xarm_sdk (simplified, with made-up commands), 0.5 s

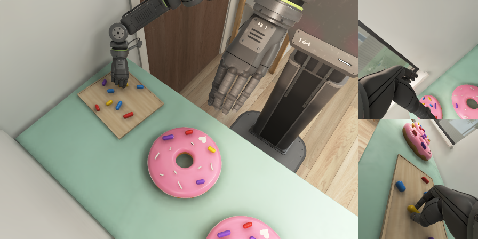R 420 -566 821, 15 -12 -98, 66 75 0, 2, tips 13 29 104, 14 50 105, 5 37 60, -8 34 54, -18 33 48. L 515 -90 1325, 0 0 -100, -100 0 0, 81, tips 13 10 103, 18 -89 104, 3 -90 105, -11 -90 102, -24 -88 86. Base. Camera 783 14 1683, -38 -31 -87, -63 77 1
right.set_servo_cartesian([419.9, -565.5, 820.6, 179.8, 11.1, 138.9])
right.set_gripper_position(18)
right.move_thumb(12.9, 28.9, 104.1)
right.move_index(13.6, 49.5, 105.2)
right.move_middle(5.2, 36.7, 60.3)
right.move_ring(-8.4, 34.0, 53.5)
right.move_little(-17.6, 33.4, 48.3)
left.set_servo_cartesian([515.4, -89.9, 1324.6, 179.9, 0.1, -90.0])
left.set_gripper_position(850)
left.move_thumb(12.6, 10.3, 103.3)
left.move_index(17.7, -89.0, 104.3)
left.move_middle(3.3, -89.5, 105.2)
left.move_ring(-10.5, -90.1, 102.1)
left.move_little(-23.7, -87.9, 85.7)
base.move(0.0, 0.0, 0.0)

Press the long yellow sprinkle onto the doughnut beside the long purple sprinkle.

right.set_servo_cartesian([427.1, -550.6, 874.0, 179.8, 11.0, 148.1])
right.set_gripper_position(0)
right.move_thumb(13.8, 41.8, 100.3)
right.move_index(15.4, 38.6, 101.0)
right.move_middle(5.2, 36.8, 55.4)
right.move_ring(-8.4, 33.9, 49.8)
right.move_little(-17.7, 33.7, 44.9)
left.set_servo_cartesian([515.0, -89.9, 1324.7, 179.8, 0.1, -90.0])
base.move(-0.2, -0.2, 0.0)
